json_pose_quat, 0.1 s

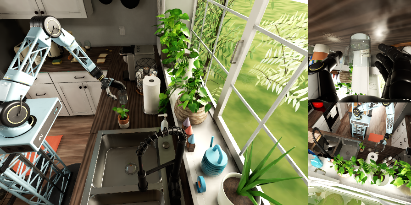R 501 490 1025, 68 -33 -65, 43 90 -1, 101, tips 0 -63 176, 30 61 178, 0 61 178, -30 61 178. Camera 721 -601 1869, 6 75 -66, 100 -8 0
{"arm": {"position": [0.501, 0.490, 1.025], "rotation": [0.409, 0.200, 0.885, -0.096], "gripper": 0.101, "thumb": [0.000, -0.063, 0.176], "index": [0.030, 0.061, 0.178], "middle": [0.000, 0.061, 0.178], "ring": [-0.030, 0.061, 0.178]}}

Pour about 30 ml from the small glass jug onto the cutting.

{"arm": {"position": [0.517, 0.485, 1.009], "rotation": [0.408, 0.201, 0.886, -0.094], "index": [0.030, 0.062, 0.178]}}
